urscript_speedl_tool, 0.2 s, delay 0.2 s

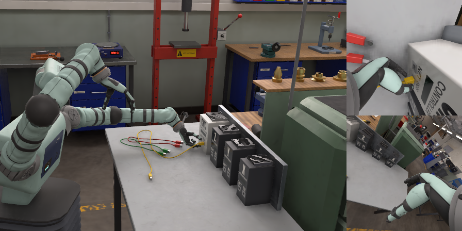R -171 499 1348, 0 100 0, 99 0 -11, 81, tips 13 -10 103, 18 89 104, 3 90 105. L 165 866 1893, 85 3 -53, 3 -100 -1, 13, tips 12 -21 104, 13 -57 105, 6 -37 62. Base. Camera 914, 1 36 93, 100 -4 0

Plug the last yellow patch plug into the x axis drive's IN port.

speedl(in_tool([0.001, -0.002, -0.001, 0.00, 0.00, 0.00]), a=5) # right
rq_move(0) # right
set_thumb([0.000, 0.000, 0.000]) # right
set_index([0.000, 0.000, 0.000]) # right
set_middle([0.000, 0.000, 0.000]) # right
speedl(in_tool([-0.029, 0.138, -0.120, 0.00, 0.00, 0.00]), a=5) # left
rq_move(212) # left
set_thumb([0.000, 0.000, 0.000]) # left
set_index([0.000, 0.000, 0.000]) # left
set_middle([0.000, 0.000, 0.000]) # left
set_base([0.000, 0.000, 0.00])
